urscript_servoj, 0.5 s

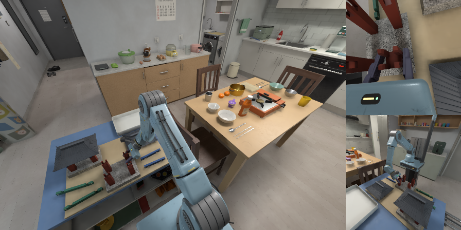R joints 1 58 3 106 62 64 2, 551 169 95, 0 83 -56, 100 0 0, 43. Torso joints 542. Base. Camera 13 141 809, 66 -39 -65, -51 -86 0
servoj([0.0245, 1.0207, 0.0594, 1.8468, 1.0788, 1.1153, 0.0358])
rq_move(102)
set_torso([0.542])
set_base([0.000, 0.000, 0.0000])

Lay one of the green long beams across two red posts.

servoj([-0.1052, 0.9068, 0.0360, 1.8574, 1.1066, 1.0512, 0.1974])
